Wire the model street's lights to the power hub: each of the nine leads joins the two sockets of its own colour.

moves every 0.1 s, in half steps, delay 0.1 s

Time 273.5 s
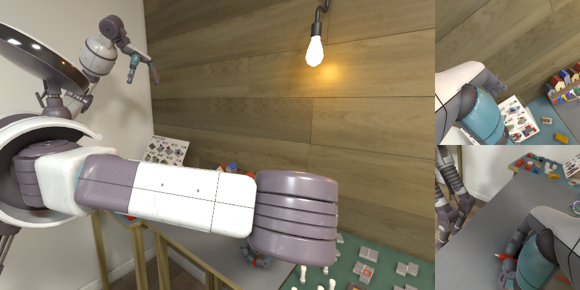C513 R528643414483596478421500561000t524543632i528569635m509555586e525541322 L408480527501600501432501427119t521514652i530370654m506370654e313502545

Rt501507498i501493497m500500496
R499498501t501512496i502489495m500500496
R499492501t501513494i502488493m500501497
R498480504500498500500t502513495i502488494m500501498
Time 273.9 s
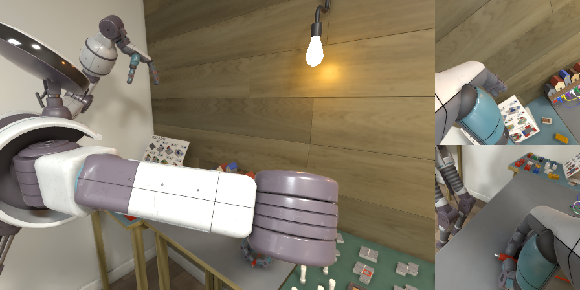C513 R528643414483596478421500561000t524544632i528568635m509555581e525541322 L408480527501600501432501427119t521514652i530370654m506370654e313502545

R498468510500494500500t501509496i501492496m500501498
R493458528500472500500t501506498i501494498e514480544
R487456550500448500500
R482456572500428500500t501507497i501493497
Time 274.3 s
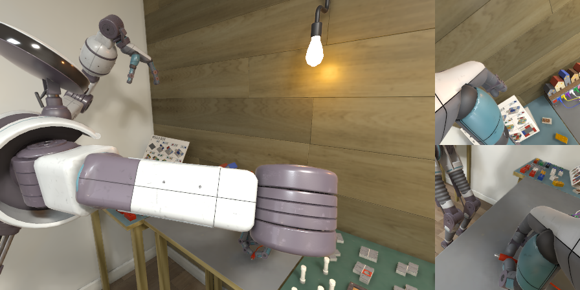C513 R527636418486596477414499550000t524544633i527569636m509556578e526539325 L408480526501600501432501427119t521514652i530370654m506370654e313502545

R476466577497416500500t502509496i502492496
R472472581497412500500t502511495i502491495e520480651
R467478579499412499500t502512494i502489494e510478646
R463484578499412499500t502513494i502488493e502484643
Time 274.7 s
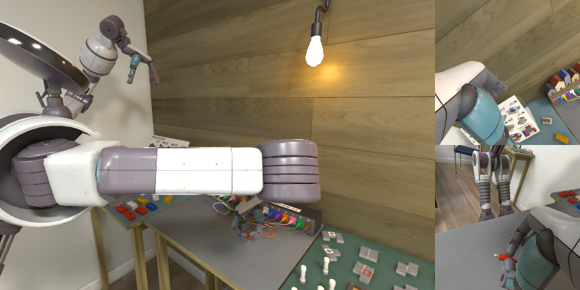C513 R523629433501596473400499495000t524544633i528568636m509556578e531535351 L408480527501600501432501427119t521514652i530370654m506370654e313502545

R460488575499410499500t502514493i502487492e494486637
R458494575499410499500e487486630
R458496575499412499500e482484618
R456500573499412499500e476486615
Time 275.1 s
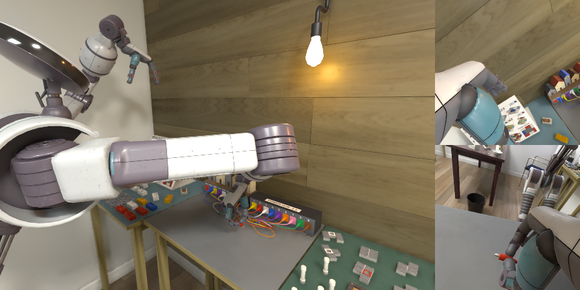C513 R515627451518596481427500432000t524544633i527568635m509556578e529531383 L408480527501600501432501427119t521514652i530370654m506370654e313501545

R455502572499412499500e474486604
R458498572500412500500e471482592
R458500569500412500500e470480582
R459498571501412499500
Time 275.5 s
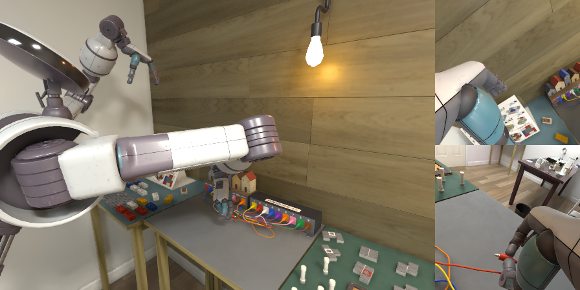C513 R508627464525596492473499404000t524544633i527568635m509556578e525530399 L408480527501600501432501427119t521514652i530370654m506370654e313502545

R458502569500412497500
R459502568501412499500
R461500569501412499500e476472544
R463500569501412499500e476468539
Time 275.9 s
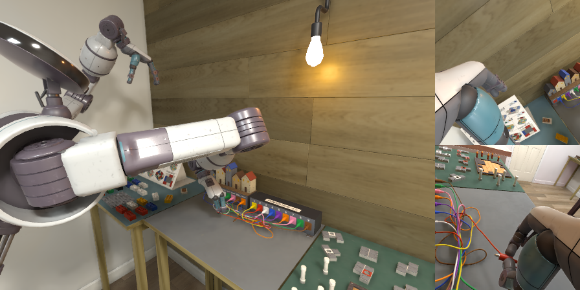C513 R500627479525596509534500406000t524544633i527568635m509556578e519525412 L408480527501600501432501427119t521514652i530370654m506370654e312501545

R462500571499414499500e476468536
R457500581497424497500e472474543
R451500594497438494500
R445504608497462491500
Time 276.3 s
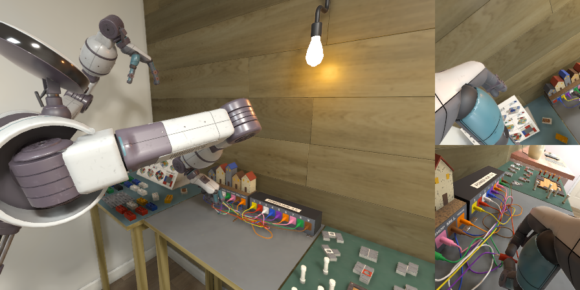C513 R491627495518596520580498439000t524544633i527568635m509556578e514520421 L408480527501600501432501427119t521514652i530370654m506370654e312501545

R441508615497484491500
R441510612496500493500
R447510604496506493500
R453514593499514493500
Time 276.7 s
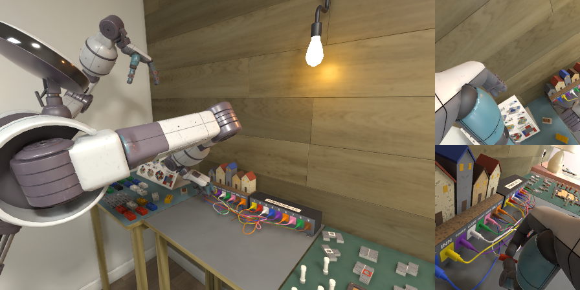C513 R480629518521596518585491448000t524544633i527568635m509556578e501522440 L408480527501600501432501427119t521514652i530370654m506370654e312501545

R457516583499522493500
R462516574499524496500e430562565
R467514564499520496500e446576545
R478514547499512496500e462572530
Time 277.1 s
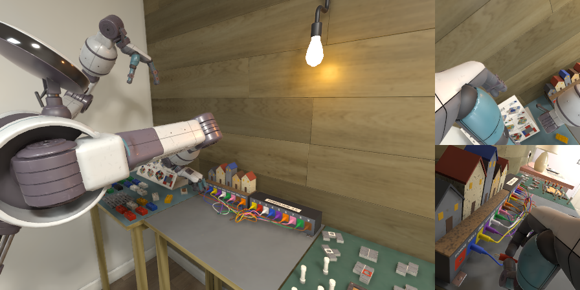C513 R472632534527595512576486437000t524544633i527568635m509556578e485532456 L408480527501600501432501427119t521514652i530370654m506370654e313501545

R486508532500506497500e471548522
R491504517e484524512
R496500507501502499500
R499498501501500499500
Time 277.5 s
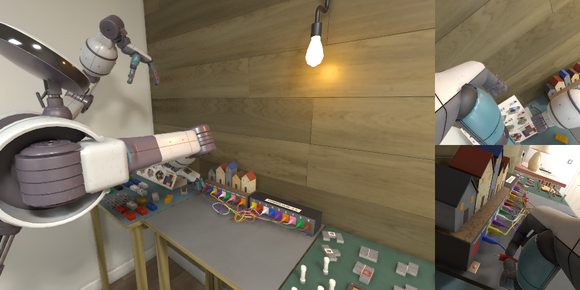C513 R469633540529595510573485433000t523544633i527568636m509556578e478543461 L408480527501600501432501427119t521514652i530370654m506370654e313502545

hold
R501500501
R510504510500506500500e496522501
R518508522501512499500t504515493e490544501
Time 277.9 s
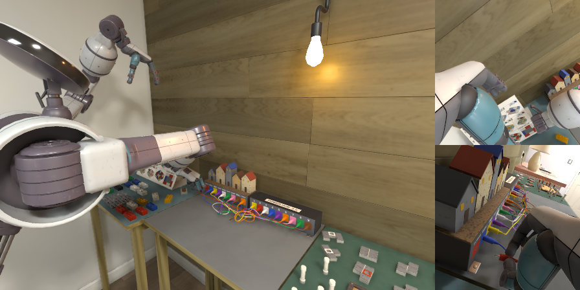C513 R470633541529595510572485432000t523544633i527568636m509556578e478545461 L408480527501600501432501427119t521514652i530370654m506370654e313502545

R523512528501514499500e483554505
R524508529501514499500e480548508
R518504519501510499500e486530505
hold
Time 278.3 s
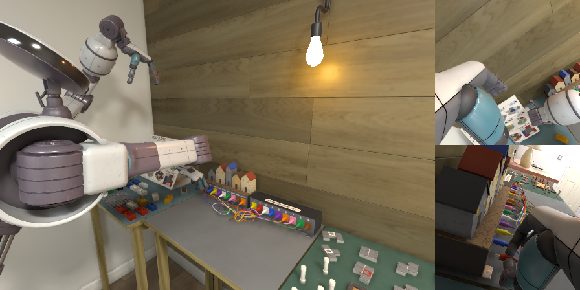C513 R474635545530595507566485426000t524545633i527569636m509556578e475553462 L408480527501600501432501427119t521514652i530370654m506370654e313502545

R501498501
hold
hold
R501500504
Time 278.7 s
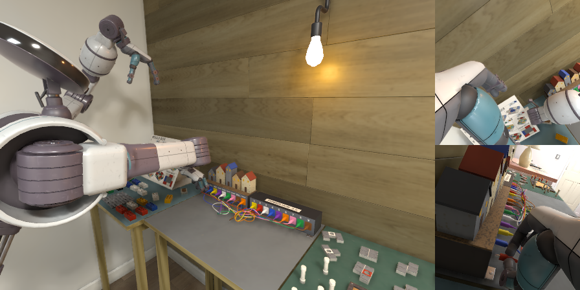C513 R475635545531595508565485426000t524545633i527569636m509556578e474554462 L408480527501600501432501427119t521514652i530370654m506370654e313502545

Re499512499
R503500506
R503500506e499520499
R504498507500500500500
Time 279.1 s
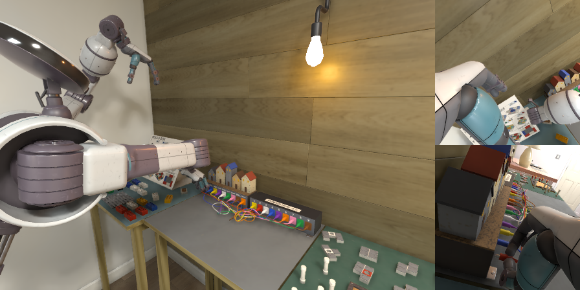C513 R475635547531595508565485426000t524545633i527569636m509556578e474556462 L408480527501600501432501427119t521514652i530370654m506370654e312502545

R504502507
R507500507
R507500507
R508500509
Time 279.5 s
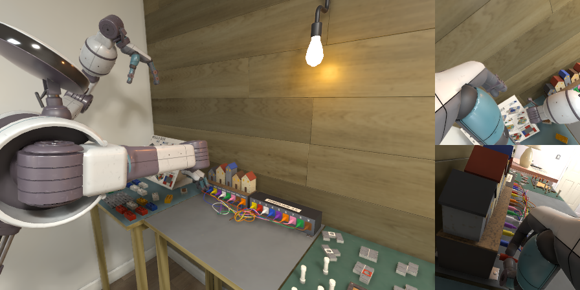C513 R476635547531595507565485426000t524545633i527569636m509556578e474557462 L408480527501600501432501427119t521514652i530370654m506370654e313502545

R508502512e493512501
R508504512e494518500
R509504513e493514501
R512504513e493506504
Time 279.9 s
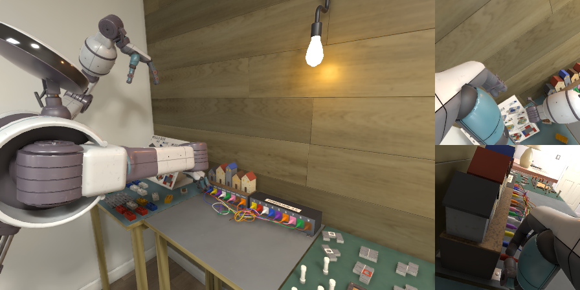C513 R476635548531595507565485426000t523545633i527569636m509556578e473559462 L408480526501600501432501427119t521514652i530370654m506370654e313502545

R509504513
R510504510
Rt503512493
hold
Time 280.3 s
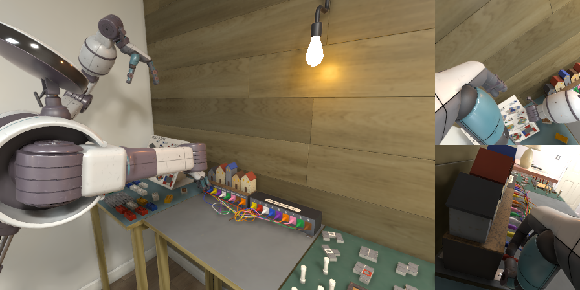C513 R477635549531595507565484426000t523546633i527570636m509556578e472560462 L408480526501600501432501427119t521514652i530370654m506370654e313502545

hold
R504502504t502507497i501491496
R500500500t501501500i500499500
R497500500t501499500i500501500
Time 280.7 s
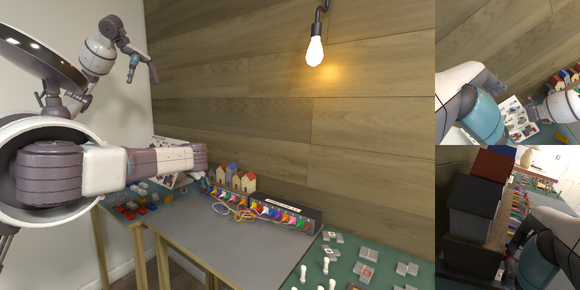C513 R477634549531595508565484426000t522545633i527570636m509556578e473560462 L408480527501600501432501427119t521514652i530370654m506370654e313502545

hold
R493502496503500497500t500499499i500501499
R489502488506498495500t500498500e512492495
R486504483507498490500t500495500i500504499e516490491
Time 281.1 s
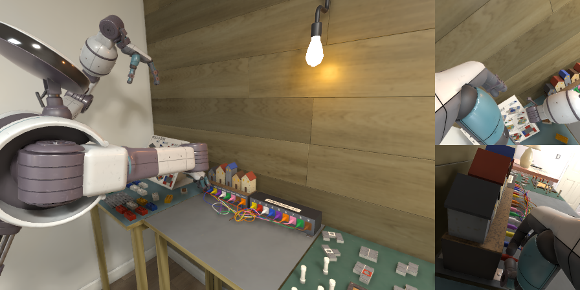C513 R476635548532594509565485425000t522544633i527572636m509556578e473560462 L408480527501600501432501427119t521514652i530370654m506370654e313502545

R488502484507498490500t501497500i499505499m500499506e513492493
R493504490t501498500m500498509e507498496
Ri499501500m500499510
R500500500t501500500i500499500m499500507
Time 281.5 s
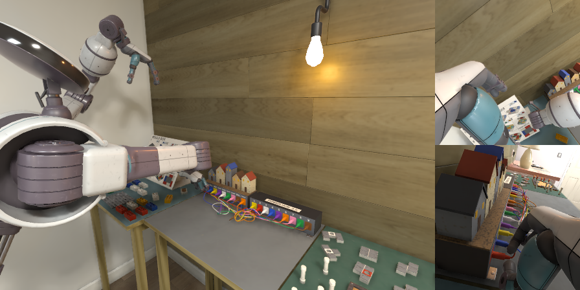C513 R475635546537592513565485426004t523541633i526577635m509554587e476558460 L408480527501600501432501427119t521514652i530370654m506370654e312502545

Rm499500505
Ri500499500m500500504
hold
R497488494t500496500i499504500e506484500
R491468484t500492501i499507500e513458499
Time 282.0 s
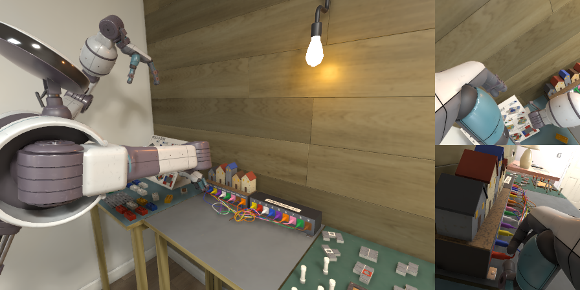C513 R474635546537592513565485426003t524541633i526576635m509554593e476558461 L408480527501600501432501427119t521514652i530370654m506370654e313502545

R479450465501498501500t500489501i499510500e529434490
R464442435503496506500t500490502i499509500e548422478
R454446406503496509500t500494501e556410467
R452454386502494511500t500497499e551386464
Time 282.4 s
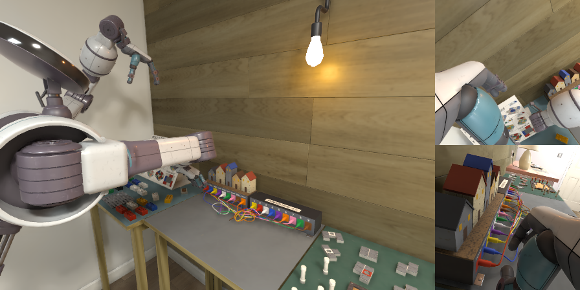C513 R470626539535592515567486427019t524530634i525586635m509554593e481546458 L408480527501600500432501427119t521514652i530370654m506370654e312502545

R455460378501494513500e535356462
R457468371499494514500e524364461
R458472373499496514500e533406453
R458478378497496514500
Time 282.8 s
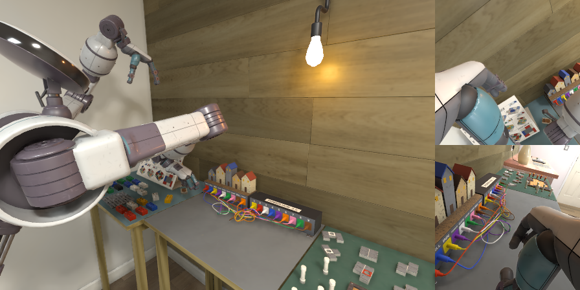C513 R460618515528594520571494430023t524528633i525588635m509554593e490520450 L408480527501600501432501427119t521514652i530370654m506370654e312501545

R467482394497496511500
R476482418498496510500
R484492447498498507500
R491496478
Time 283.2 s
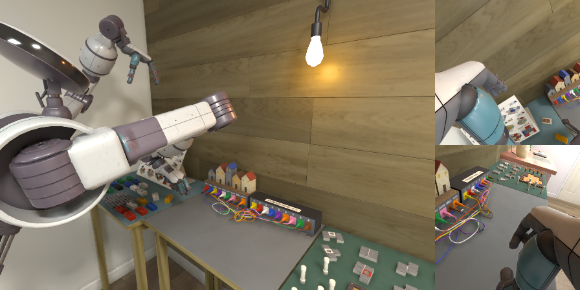C513 R452614492520596522574500433023t524528633i525588635m509554593e499513440 L408480527501600501432501427119t521514652i530370654m506370654e313502545

R496500496
R499500501
hold
hold
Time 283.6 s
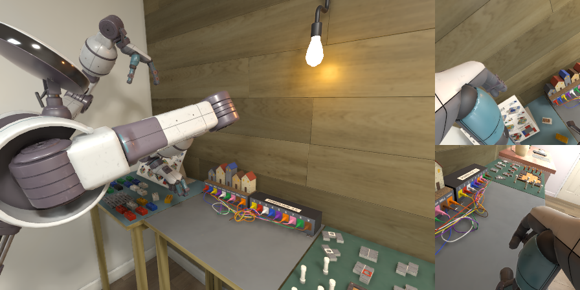C513 R451613491519596521574500433023t524528633i525588635m509554593e499513440 L408480527501600501432501427119t521514652i530370654m506370654e313502545

hold
hold
hold
hold
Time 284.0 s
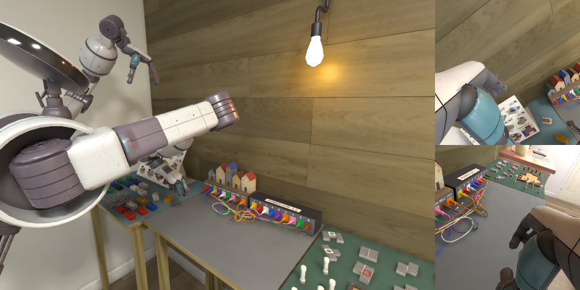C513 R451613491519596521574500433023t524528633i525588635m509554593e499513440 L408480527501600501432501427119t521514652i530370654m506370654e313502545

hold
hold
hold
hold
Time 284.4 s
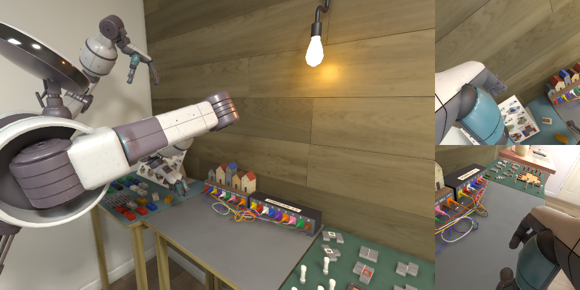C513 R451613491519596521574500433023t524528633i525588635m509554593e499513440 L408480527501600501432501427119t521514652i530370654m506370654e313502545

hold
hold
hold
hold
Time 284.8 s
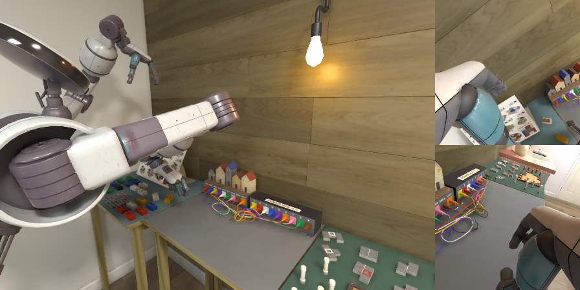C513 R451613491519596521574500433023t524528633i525588635m509554593e499513440 L408480527501600501432501427119t521514652i530370654m506370654e313502545

done
